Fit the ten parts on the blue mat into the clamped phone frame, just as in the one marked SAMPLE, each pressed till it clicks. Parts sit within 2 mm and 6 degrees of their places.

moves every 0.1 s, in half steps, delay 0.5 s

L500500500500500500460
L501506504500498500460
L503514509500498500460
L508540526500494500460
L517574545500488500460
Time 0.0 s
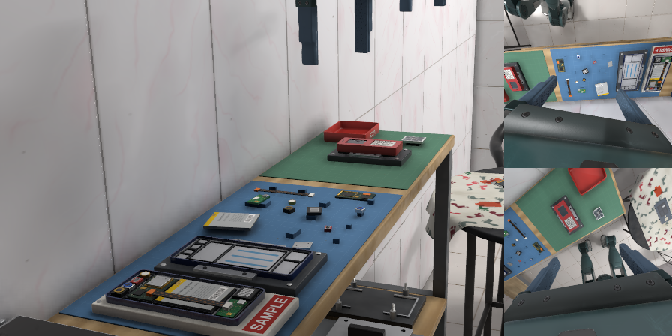C517 R576528588501600499567500574110e642485621 L527535501500600500433500426110e564496437

L522604562500484500460
L525618571500482500467
L526626575502480500500
L526628575502480500500
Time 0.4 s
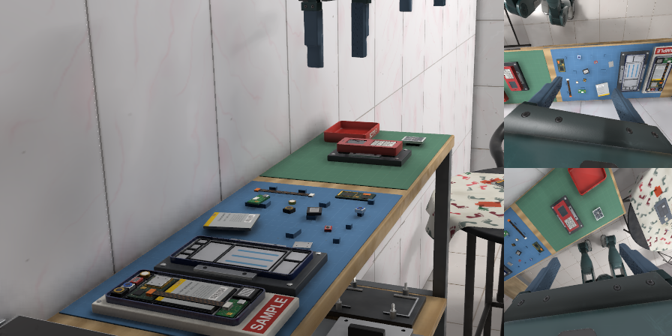C517 R576528588501600499567500574110e642485621 L528540504500600500435500424083e563496438

L523620567502482500500
L520608552502486500500
L515580535502490500500
L505546517
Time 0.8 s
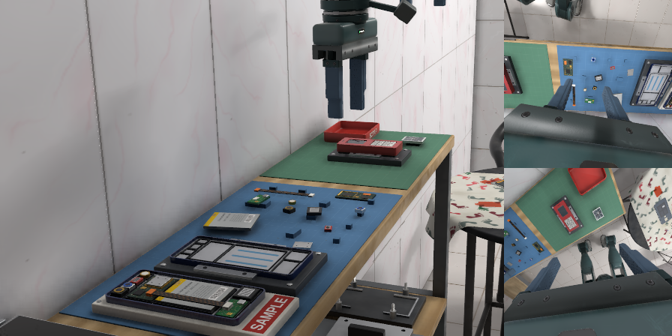C517 R576528588501600499567500574110e642485621 L533564519500600499446499416047e555493449

L501520506
hold
hold
hold
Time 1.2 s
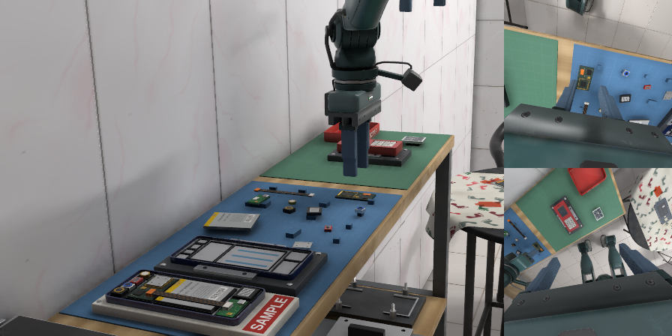C517 R576529588501600499567500574110e642485621 L537588530500600499455499410041e545492469

hold
L498502500
L496506499
L494514499
L496520499502500500500
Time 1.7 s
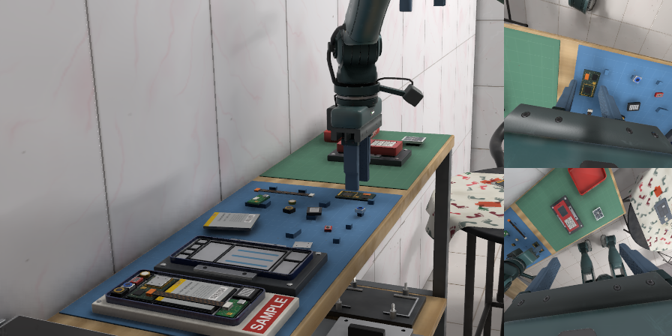C517 R576528588501600499567500574110e642485621 L537590531500600500456500410041e544493470

L498516500
L500510498
hold
L500502500
L500500500500500500488
